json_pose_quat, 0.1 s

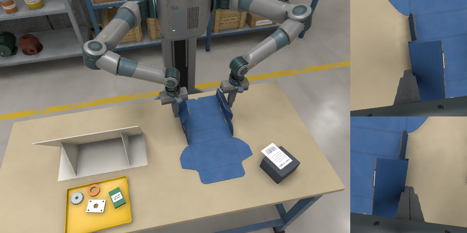R 558 -140 71, 0 5 -100, 2 -100 -5, 0. L 552 149 70, 0 -4 -100, 1 -100 4, 0. Base. Camera 1367 -257 1068, -62 9 -78, 18 98 -4
{"right": {"position": [0.558, -0.140, 0.071], "rotation": [0.024, -1.000, -0.008, 0.001], "gripper": 0.000}, "left": {"position": [0.552, 0.149, 0.070], "rotation": [0.019, 1.000, 0.006, -0.001], "gripper": 0.000}, "base": [0.000, 0.000, 0.000]}

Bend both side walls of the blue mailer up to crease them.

{"right": {"position": [0.558, -0.121, 0.067], "rotation": [0.021, -1.000, -0.004, -0.001], "gripper": 0.005}, "left": {"position": [0.552, 0.130, 0.067], "rotation": [0.018, 1.000, 0.007, 0.000]}}
